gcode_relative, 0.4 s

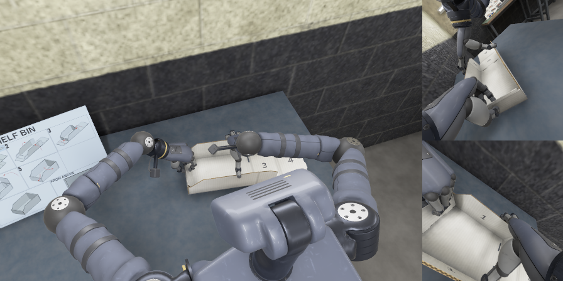R 491 -127 75, -10 2 -99, 98 -18 -10, 96, tips 15 -37 105, 21 130 107, 4 131 108, -12 131 104, -31 125 83. L 523 37 47, 0 -11 -99, 11 99 -11, 1, tips 16 -36 122, 16 -59 123, 6 -44 69, -10 -41 62, -21 -40 55. Camera -96 170 1069, 56 -20 -80, -34 -94 0

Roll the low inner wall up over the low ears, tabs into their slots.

T1 G91 G1 X0.0 Y0.1 Z0.0
T2 G91 G1 X-0.9 Y0.9 Z1.4 A-6.4 B1.1 C-0.1 S0.4
T2 M100 (thumb) 0.4 -4.3 -2.3
T2 M100 (index) -0.1 4.5 -2.5
T2 M100 (middle) 0.1 -0.1 -1.8
T2 M100 (ring) 0.0 0.0 -1.3
T2 M100 (little) 0.1 0.1 -1.2
